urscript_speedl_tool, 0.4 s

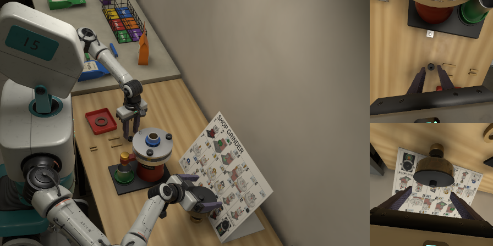R 232 1277 960, 69 53 49, -58 0 81, 128. L -75 1389 1329, -1 100 0, -76 -1 -65, 40. Base. Camera 1434, 8 70 71, 99 -12 0

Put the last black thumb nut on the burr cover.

speedl(in_tool([0.000, 0.000, 0.000, 0.00, 0.00, 0.00]), a=5) # right
rq_move(1) # right
speedl(in_tool([0.001, -0.003, 0.059, 0.00, 0.00, 0.00]), a=5) # left
rq_move(176) # left
set_base([0.000, 0.000, 0.000])
